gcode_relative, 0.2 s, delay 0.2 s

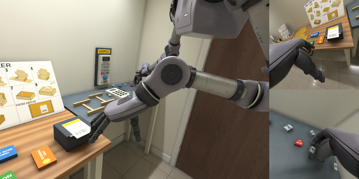R 210 -762 24, -1 0 -100, 45 -89 0, 33, tips 15 23 125, 23 71 126, 5 71 125, -11 40 66, -27 38 60. L 260 300 188, 0 0 -100, -100 0 0, 96, tips 15 12 123, 26 -105 124, 5 -106 125, -16 -106 122, -40 -102 103. Base. Camera 233 633 443, -1 -95 -32, -99 -4 13

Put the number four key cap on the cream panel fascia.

T1 G91 G1 X0.0 Y0.0 Z0.0 A0.0 B0.0 C0.0 S6.6
T1 M100 (thumb) 0.1 3.6 0.0
T1 M100 (index) -0.3 -3.6 0.0
T1 M100 (middle) 0.0 -3.2 0.1
